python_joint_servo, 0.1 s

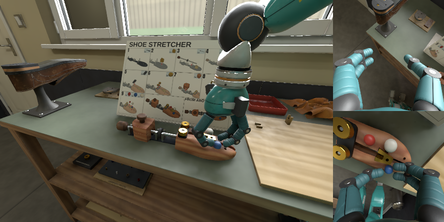R joints 106 56 -111 111 -89 55 -22, 421 -162 38, -1 0 -100, 11 -99 0, 17, tips 0 -18 130, 12 16 131, -12 16 131. L joints 60 87 -31 126 -117 84 -21, 507 349 259, 60 16 -79, 26 -97 0, 69, tips 0 44 145, 12 -43 147, -12 -43 147. Torso joints 459. Base. Head -7 28. Camera 197 -11 254, 88 -11 -46, -12 -99 0
right.servo_j([1.856, 0.977, -1.938, 1.935, -1.559, 0.967, -0.385])
right.gripper.move(0.017)
right.move_thumb(0.000, -0.018, 0.130)
right.move_index(0.012, 0.016, 0.131)
right.move_middle(-0.012, 0.016, 0.131)
left.servo_j([1.042, 1.517, -0.544, 2.194, -2.049, 1.470, -0.364])
left.gripper.move(0.069)
left.move_thumb(0.000, 0.044, 0.145)
left.move_index(0.012, -0.043, 0.147)
left.move_middle(-0.012, -0.043, 0.147)
torso.move(0.459)
base.move(0.000, 0.000, 0.000)
head.move(-0.121, 0.480)

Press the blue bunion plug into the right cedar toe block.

right.servo_j([1.870, 0.989, -1.929, 1.946, -1.545, 0.981, -0.390])
left.gripper.move(0.070)
head.move(-0.120, 0.480)
